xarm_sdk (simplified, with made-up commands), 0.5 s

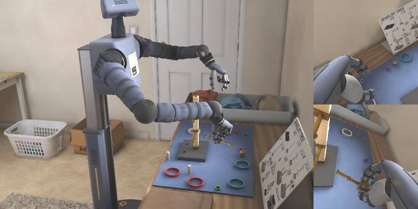R 558 -134 159, -9 4 -99, 46 89 -1, 22, tips 14 29 124, 23 65 125, 6 66 125, -10 42 56, -22 42 51. L 530 186 311, -3 -30 -96, -100 10 0, 38, tips 15 -21 125, 24 -73 126, 6 -73 125, -10 -40 66, -22 -39 60. Base. Camera 654 -1617 892, -24 91 -35, 97 24 -4
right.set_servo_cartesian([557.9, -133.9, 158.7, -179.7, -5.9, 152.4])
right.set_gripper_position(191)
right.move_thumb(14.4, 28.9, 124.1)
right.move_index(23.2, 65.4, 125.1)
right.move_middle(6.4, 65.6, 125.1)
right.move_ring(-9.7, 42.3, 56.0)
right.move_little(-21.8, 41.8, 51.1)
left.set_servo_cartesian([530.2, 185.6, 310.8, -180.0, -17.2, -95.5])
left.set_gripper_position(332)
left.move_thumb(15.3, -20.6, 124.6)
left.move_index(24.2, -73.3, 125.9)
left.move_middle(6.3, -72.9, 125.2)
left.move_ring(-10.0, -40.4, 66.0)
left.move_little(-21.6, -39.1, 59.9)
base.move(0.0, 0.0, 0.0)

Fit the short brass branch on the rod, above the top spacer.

right.set_servo_cartesian([539.6, -87.9, 237.6, -180.0, -5.9, 130.8])
right.set_gripper_position(58)
right.move_thumb(15.8, 40.4, 121.4)
right.move_index(22.7, 60.2, 124.0)
right.move_middle(6.1, 59.8, 123.1)
right.move_ring(-9.8, 42.2, 56.1)
right.move_little(-21.2, 41.0, 51.9)
left.set_servo_cartesian([530.1, 185.5, 310.7, -179.9, -17.2, -95.5])
left.set_gripper_position(336)
left.move_thumb(15.4, -20.1, 124.6)
left.move_index(24.2, -73.9, 125.9)
left.move_middle(6.2, -73.0, 125.2)
left.move_ring(-10.0, -40.4, 65.8)
left.move_little(-21.4, -39.1, 59.9)
